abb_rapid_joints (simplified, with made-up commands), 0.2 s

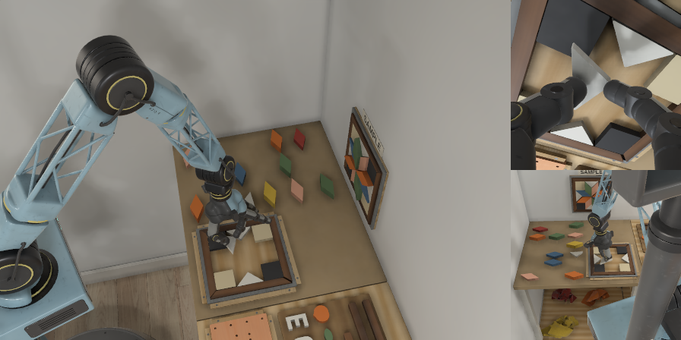R joints 5 38 8 123 -36 22 30, 595 -18 71, 1 -14 -99, 100 9 0, 15, tips 0 -21 176, 30 111 167, 0 17 179, -30 117 164. Torso joints 580. Base. Camera 255 -829 1376, 31 58 -76, 86 -51 -4
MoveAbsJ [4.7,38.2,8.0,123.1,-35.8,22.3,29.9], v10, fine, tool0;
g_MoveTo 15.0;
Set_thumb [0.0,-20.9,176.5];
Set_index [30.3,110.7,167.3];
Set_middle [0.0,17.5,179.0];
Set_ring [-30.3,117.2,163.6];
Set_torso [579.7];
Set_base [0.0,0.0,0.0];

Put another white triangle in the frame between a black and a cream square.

MoveAbsJ [3.7,36.9,4.7,126.4,-30.1,21.4,38.9], v200, fine, tool0;
g_MoveTo 0.3;
Set_thumb [0.0,-16.3,175.1];
Set_index [30.3,110.8,167.2];
Set_middle [0.0,11.4,176.9];
Set_ring [-30.3,117.7,163.6];
